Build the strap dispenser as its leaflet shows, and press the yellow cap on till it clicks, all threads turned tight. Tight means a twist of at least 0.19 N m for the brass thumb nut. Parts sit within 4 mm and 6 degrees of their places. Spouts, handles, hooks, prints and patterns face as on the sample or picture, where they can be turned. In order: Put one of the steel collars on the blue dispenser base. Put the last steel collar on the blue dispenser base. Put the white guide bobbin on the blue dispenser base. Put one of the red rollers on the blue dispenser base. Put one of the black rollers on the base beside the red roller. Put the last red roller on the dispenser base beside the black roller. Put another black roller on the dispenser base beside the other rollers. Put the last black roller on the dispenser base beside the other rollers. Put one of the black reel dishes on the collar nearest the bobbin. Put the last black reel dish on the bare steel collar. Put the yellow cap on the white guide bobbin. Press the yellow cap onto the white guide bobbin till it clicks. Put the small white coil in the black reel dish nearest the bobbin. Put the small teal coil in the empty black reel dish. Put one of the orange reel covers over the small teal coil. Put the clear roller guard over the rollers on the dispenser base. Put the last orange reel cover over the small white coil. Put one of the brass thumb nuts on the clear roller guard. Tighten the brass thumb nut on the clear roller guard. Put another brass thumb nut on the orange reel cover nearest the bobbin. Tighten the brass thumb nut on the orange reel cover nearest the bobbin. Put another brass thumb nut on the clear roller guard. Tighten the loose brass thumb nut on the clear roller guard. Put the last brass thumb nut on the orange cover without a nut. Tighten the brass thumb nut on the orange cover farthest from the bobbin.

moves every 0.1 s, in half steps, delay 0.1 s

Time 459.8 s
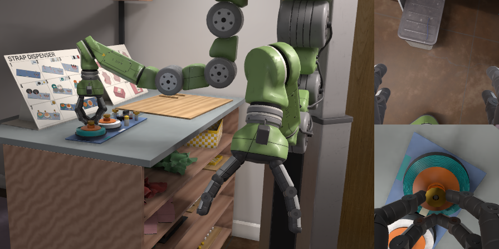C514 R412597641500600500402500481020t518481645i518517645m482505645r482496645e485557627 L524580415485591461402492519126t518574647i518426647m482426647r482574647e557566500

R507498503500534500500
R507498503500532500500
R504498507501520502500
R504498510501508502500
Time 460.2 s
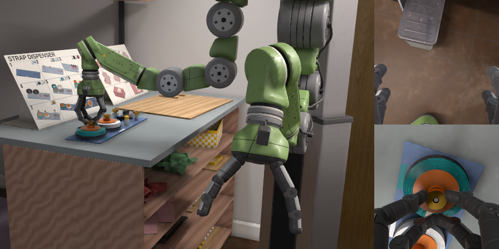C514 R413597640500600500400500504017t519483644i518516645m482505645r482496645e485559627 L524580415485591461402492519126t518574647i518426647m482426647r482574647e557566500

Re500486500
hold
hold
R501498509500490500500
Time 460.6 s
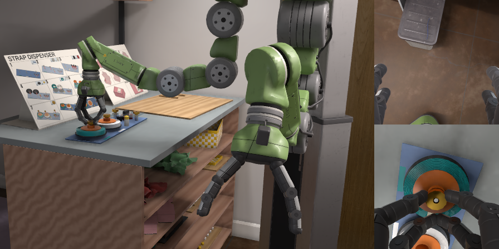C514 R413597640499600500400499506017t519483644i518517645m482505645r482496645e486558627 L524580415485591461402492519126t518574647i518426647m482426647r482574647e557566500

R499498510500482500500t500521490i500467482m500467477r500533477
R499498510500486500500t500507497i500488496m500487494r500513494
Rt500499500i500501500m500501500r500499500
Rt499499500i500501500
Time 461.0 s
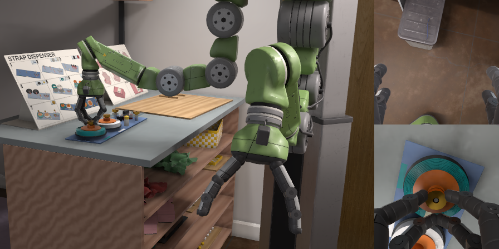C514 R413597640499600500400499496019t519482645i518517646m482506646r482495646e485557627 L524580415485591461402492519126t518574647i518426647m482426647r482574647e557566500

Rt499499500i500501500m500501500r500499500
Rt500499499i500501499m500501499r500499499
Rt500495500i500504500m500506500r500494500
Rt500491501i500507500m500514500r500486500
